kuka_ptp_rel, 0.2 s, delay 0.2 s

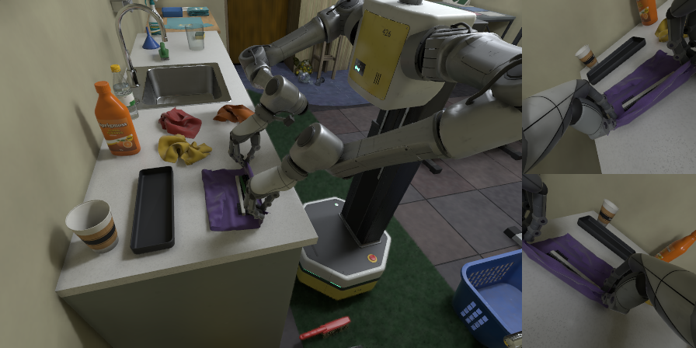R joints 65 18 -77 108 29 -95 97, 574 111 978, 1 3 -100, 100 3 1, 0, tips 18 46 132, 25 60 135, 7 61 134, -12 56 132. L joints 86 80 -123 125 19 -37 101, 579 310 977, 0 -3 -100, -99 11 0, 0, tips 18 -47 132, 25 -60 135, 6 -59 134, -11 -56 131. Torso joints 794. Base. Camera 727 755 1505, -23 -72 -66, -96 28 3

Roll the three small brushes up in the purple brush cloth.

L: GRIP(0.2)
